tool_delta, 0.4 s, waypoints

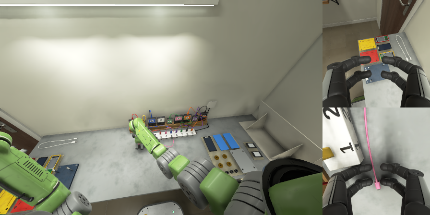R -151 801 409, 1 100 -1, -8 -1 -100, 16, tips 18 -16 131, 18 16 131, -18 16 131, -18 -16 130. L -631 474 147, -64 77 7, 11 0 99, 21, tips 18 18 131, 18 -18 131, -18 -18 131, -18 18 130. Base. Camera 803, 0 69 72, 100 0 0

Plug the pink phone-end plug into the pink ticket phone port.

R500499507500500500501t500500500i500500500m500500500r500500500 L500500500500500500499t500500500i500500501m500500500r500500500 B500500500
